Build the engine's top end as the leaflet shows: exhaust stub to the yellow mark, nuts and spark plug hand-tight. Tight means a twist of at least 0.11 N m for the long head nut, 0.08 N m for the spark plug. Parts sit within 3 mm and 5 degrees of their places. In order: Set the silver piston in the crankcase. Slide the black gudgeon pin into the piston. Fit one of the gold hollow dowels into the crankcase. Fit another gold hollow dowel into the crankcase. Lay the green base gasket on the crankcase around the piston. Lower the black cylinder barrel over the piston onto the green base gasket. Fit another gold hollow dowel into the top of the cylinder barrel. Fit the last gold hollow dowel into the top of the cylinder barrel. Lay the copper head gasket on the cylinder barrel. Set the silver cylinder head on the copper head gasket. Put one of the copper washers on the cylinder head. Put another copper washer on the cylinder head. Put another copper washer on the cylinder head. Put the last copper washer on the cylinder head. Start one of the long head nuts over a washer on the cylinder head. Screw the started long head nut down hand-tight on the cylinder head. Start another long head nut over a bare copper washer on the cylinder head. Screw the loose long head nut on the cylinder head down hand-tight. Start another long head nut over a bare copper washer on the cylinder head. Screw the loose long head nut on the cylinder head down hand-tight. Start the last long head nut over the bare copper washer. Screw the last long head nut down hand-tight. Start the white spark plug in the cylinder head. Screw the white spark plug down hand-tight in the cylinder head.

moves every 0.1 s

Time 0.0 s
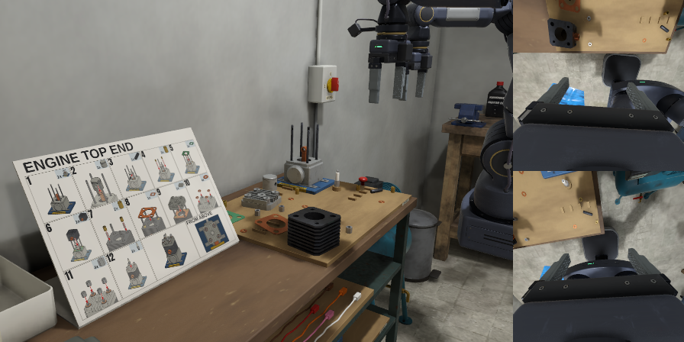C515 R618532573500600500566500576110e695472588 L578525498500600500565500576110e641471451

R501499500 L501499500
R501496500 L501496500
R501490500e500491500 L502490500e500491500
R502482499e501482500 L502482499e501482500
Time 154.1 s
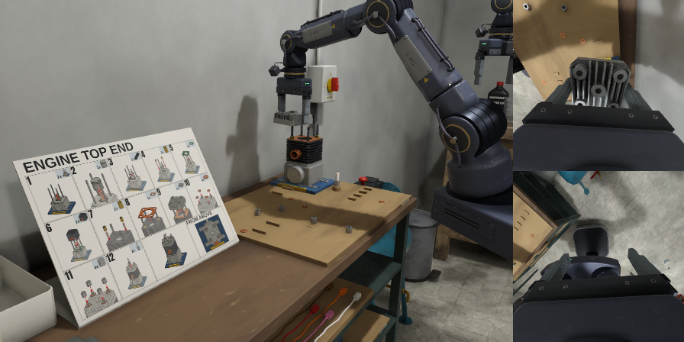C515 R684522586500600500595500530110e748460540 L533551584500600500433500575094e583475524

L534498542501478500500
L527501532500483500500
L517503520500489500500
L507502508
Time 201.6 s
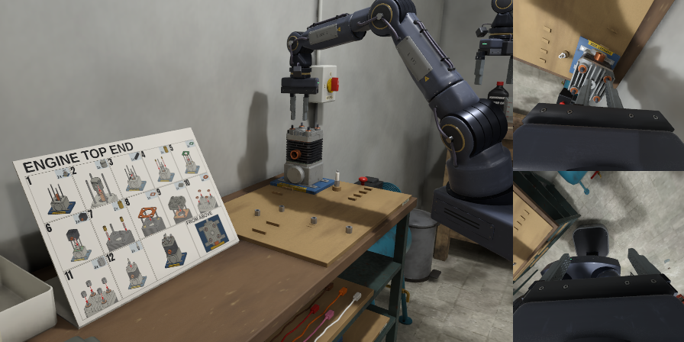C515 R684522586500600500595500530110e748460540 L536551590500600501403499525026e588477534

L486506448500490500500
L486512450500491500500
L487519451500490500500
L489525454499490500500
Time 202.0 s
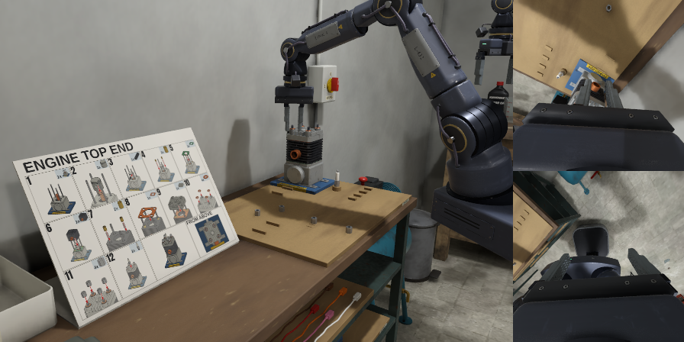C515 R684522586500600500595500530110e748460540 L530558569500600501401500512026e588471523

L490530458499490500500
L490535460500491500500
L490536463500491500500
L490538462500490500500
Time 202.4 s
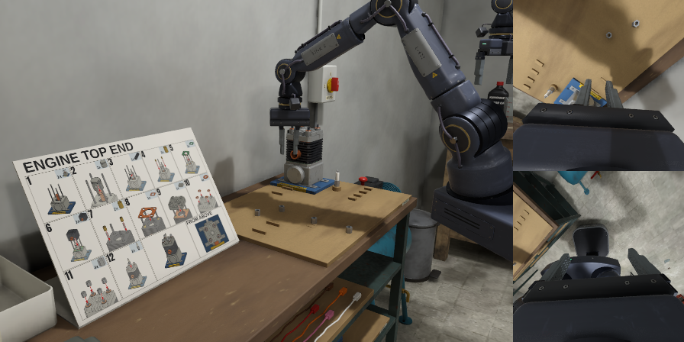C515 R684522586500600500595500530110e748460540 L526572553500600500400500498026e585472520

L491538462500490500500
L491537463500491500500
L491537465500491500500
L493536468500491500500
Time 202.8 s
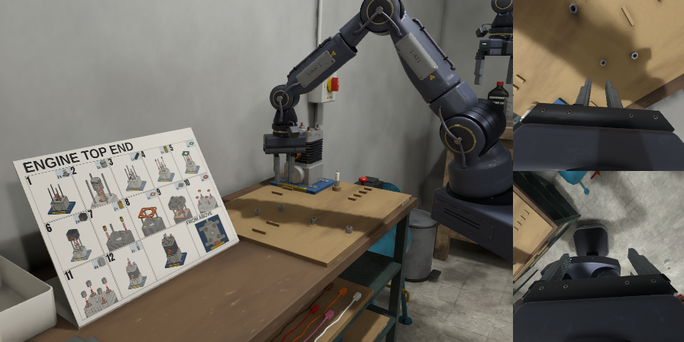C515 R684522586500600500595500530110e748460540 L522588538500600500401500484026e578476520

L495530477500494501500
L497522487
L499512494
hold
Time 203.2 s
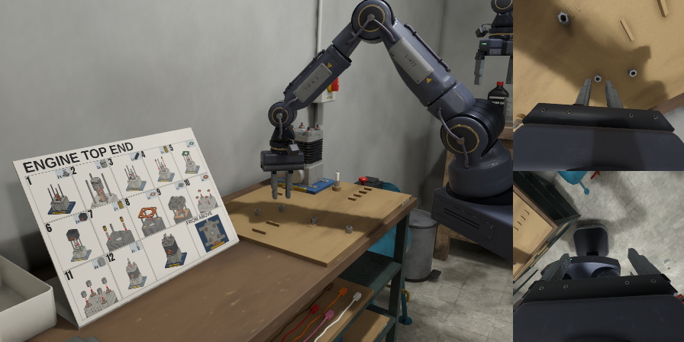C515 R684522586500600500595500530110e748460540 L521597533500600500402500481026e573481520

hold
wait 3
L502499500
hold
L501498500
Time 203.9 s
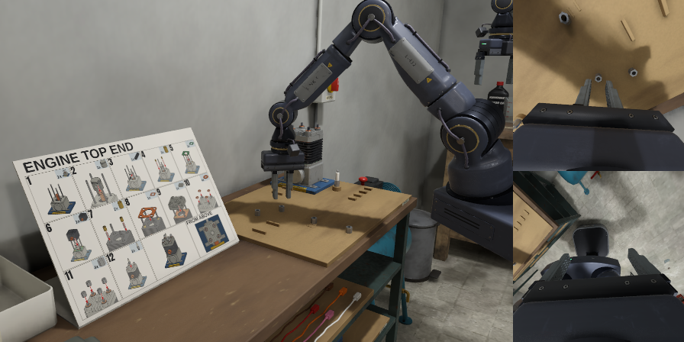C515 R684522586500600500595500530110e748460540 L521597533500600500402500481026e574481521

hold
hold
L501509499
L501518499500501500500
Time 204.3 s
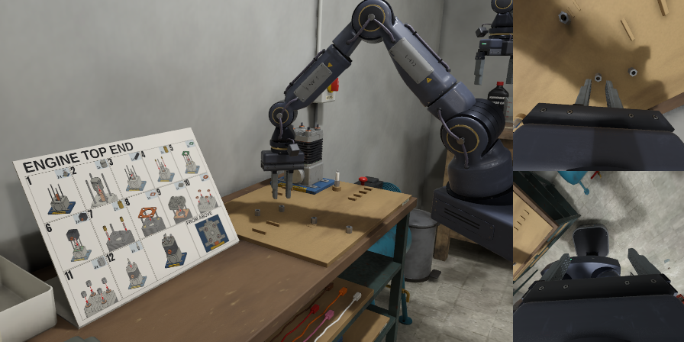C515 R684522586500600500595500530110e748460540 L521597533499600500402499481026e573481521

L502522499
L501518500
L501511499
hold
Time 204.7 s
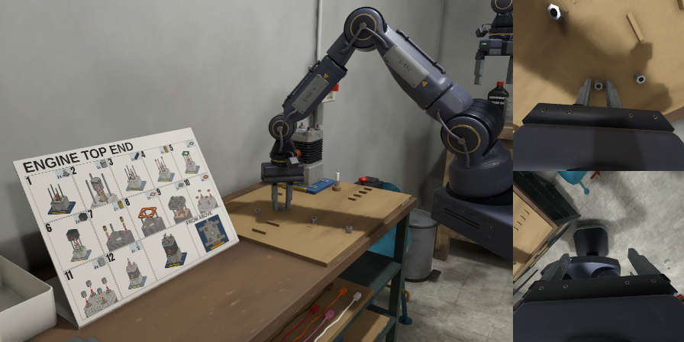C515 R684522586500600500595500530110e748460540 L521605533500600500402500482026e570486523

hold
L501499500500500500474
hold
hold
hold
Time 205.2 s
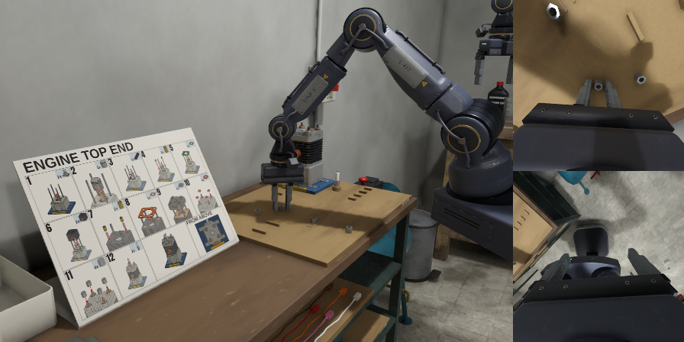C515 R684522586500600500595500530110e748460540 L521605533500600500402500482018e570486523

hold
hold
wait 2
L501487501
L502474504
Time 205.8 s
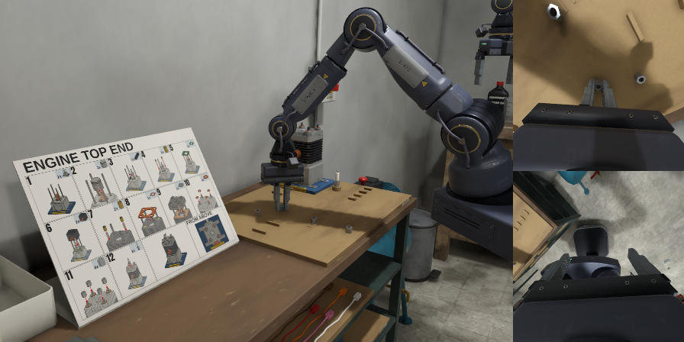C515 R684522586500600500595500530110e748460540 L521604534500600500402500482013e570485523

L504464514501502500500
L506461525500504500500
L507459533500505500500
L508460536500505500500e516487501
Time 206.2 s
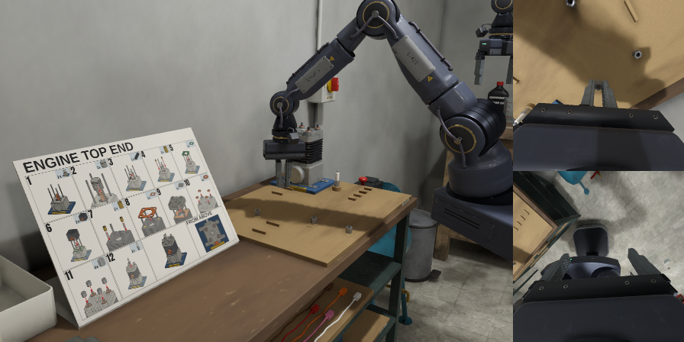C515 R684522586500600500595500530110e748460540 L523589543500600500401500486013e578478523

L508461536500505500500e514490500
L508461536500506500500
L508460537500506500500
L508461536500505500500
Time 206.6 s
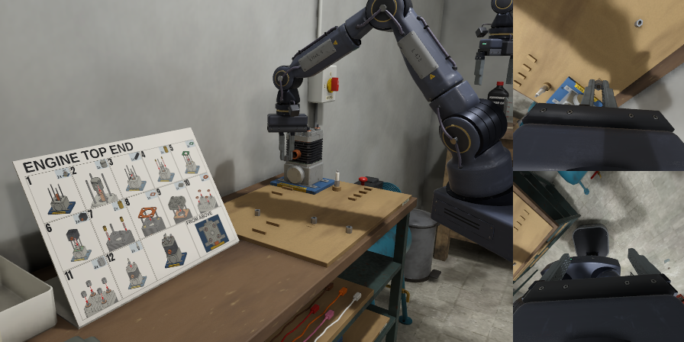C515 R684522586500600500595500530110e748461540 L525573558500600500400500494013e583474523

L508461537500505500500
L508463536500505500500
L509464539500506500500
L509467542500506500500
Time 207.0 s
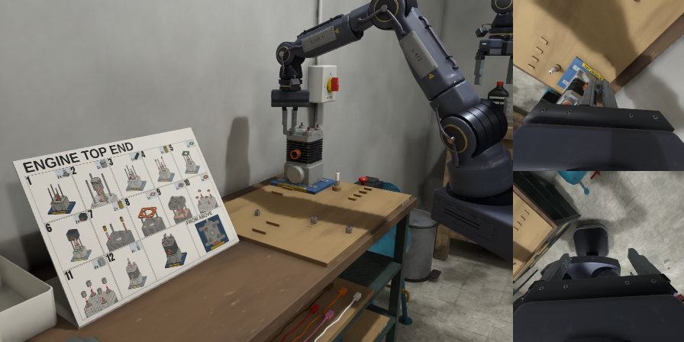C515 R684522586500600500595500530110e748461540 L528557574500600500400500502013e587474527

L509477544500505500500
L509488545500505500500
L508497537500504500500
L506503524
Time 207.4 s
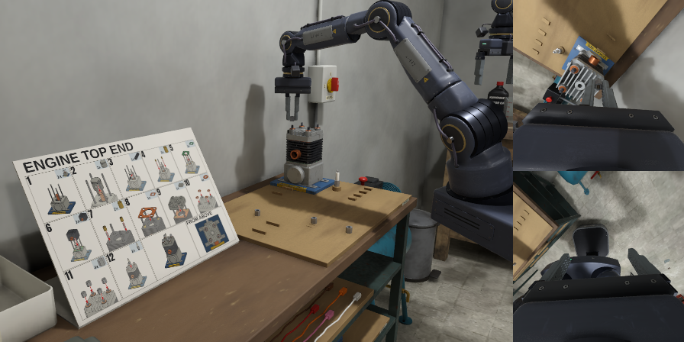C515 R684522586500600500595500530110e748461540 L531551592500600499400500509013e586480538

L503503510501501500500
hold
hold
hold
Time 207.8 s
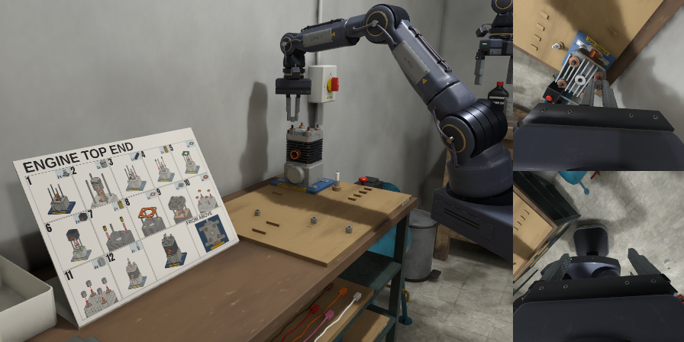C515 R684522586500600500595500530110e748461540 L532552595500600500400500510013e586482539

hold
hold
hold
L501500498
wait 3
L501500499
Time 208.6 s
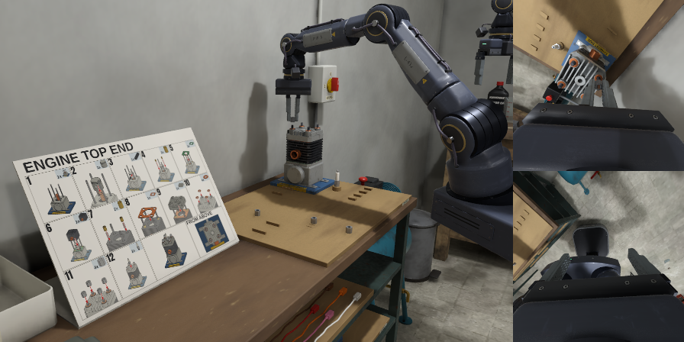C515 R684522586500600500595500530110e748461540 L532552595500600500400500510013e586482539

L500502500
L500504500
L501504499
L501504499
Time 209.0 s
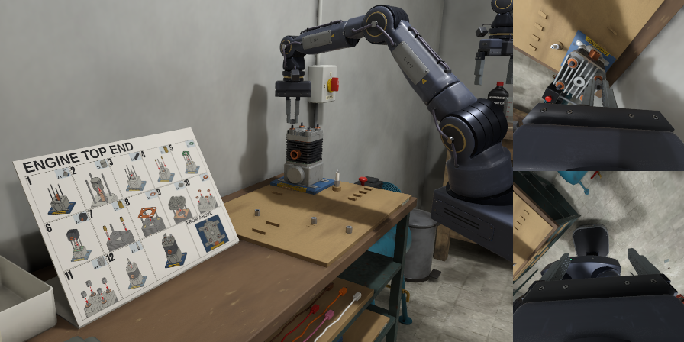C515 R684522586500600500595500530110e748461540 L532554595500600500400500510013e586482540

L501504499
L501505499
L501505499
L501503499
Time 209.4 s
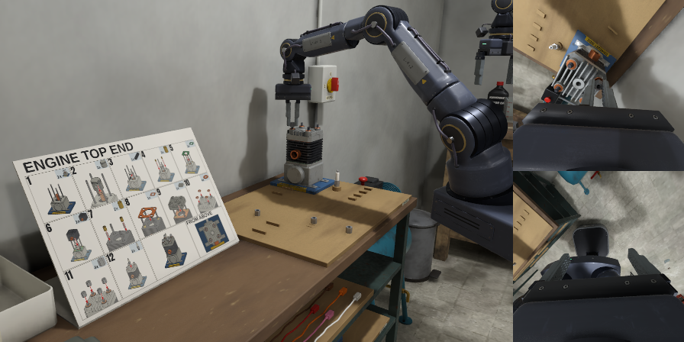C515 R684522586500600500595500530110e748461540 L532556595500600500400500510013e586482540

hold
hold
L501500499500525500500
L501500499500549500500
L501500499500562500500
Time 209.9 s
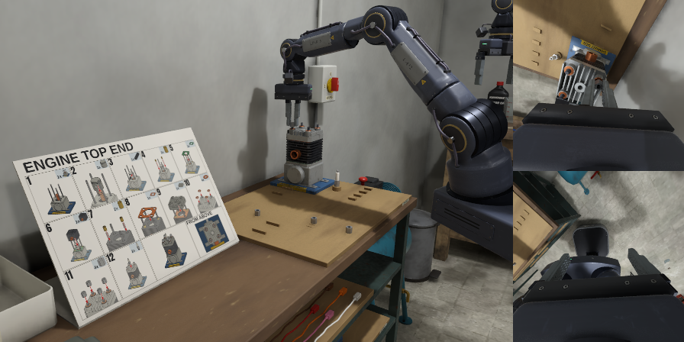C515 R684522586500600500595500530110e748461540 L532556595500600500409500541013e585482539

L501500498500562500500
L501500498500563500500
L501500498499562500500
L501500499499564500500
